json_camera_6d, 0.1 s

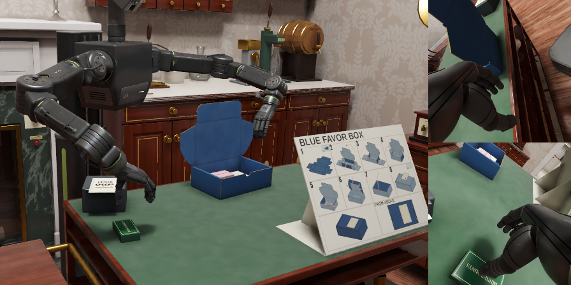R -209 145 1245, -7 92 39, 88 -13 45, 64, tips 12 1 105, 18 78 106, 3 77 105, -11 77 102, -23 77 91. L 177 -31 1848, -1 96 30, 55 -24 80, 45, tips 12 -11 104, 18 -68 105, 3 -69 106, -11 -68 102, -23 -70 92. Base. Camera 556, 4 -97 -26
{"right": {"position": [-0.209, 0.145, 1.245], "rotation": [-0.467, -0.377, 0.800, 0.882, -0.130, 0.453], "gripper": 0.064, "thumb": [0.012, 0.001, 0.105], "index": [0.018, 0.078, 0.106], "middle": [0.003, 0.077, 0.105], "ring": [-0.011, 0.077, 0.102], "little": [-0.023, 0.077, 0.091]}, "left": {"position": [0.177, -0.031, 1.848], "rotation": [-0.834, -0.174, 0.524, 0.552, -0.240, 0.799], "gripper": 0.045, "thumb": [0.012, -0.011, 0.104], "index": [0.018, -0.068, 0.105], "middle": [0.003, -0.069, 0.106], "ring": [-0.011, -0.068, 0.102], "little": [-0.023, -0.070, 0.092]}, "base": [0.000, 0.000, 0.000]}

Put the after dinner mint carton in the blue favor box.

{"right": {"position": [-0.216, 0.159, 1.236], "rotation": [-0.440, -0.381, 0.813, 0.896, -0.123, 0.428], "gripper": 0.081, "thumb": [0.013, -0.008, 0.104], "index": [0.018, 0.087, 0.105], "middle": [0.004, 0.087, 0.105], "ring": [-0.011, 0.086, 0.102], "little": [-0.023, 0.086, 0.087]}, "left": {"position": [0.177, -0.031, 1.849], "rotation": [-0.834, -0.174, 0.524, 0.552, -0.239, 0.799], "gripper": 0.045, "thumb": [0.013, -0.011, 0.104], "index": [0.018, -0.067, 0.105], "middle": [0.004, -0.069, 0.106], "ring": [-0.011, -0.068, 0.102], "little": [-0.023, -0.070, 0.092]}, "base": [0.000, 0.000, 0.000]}
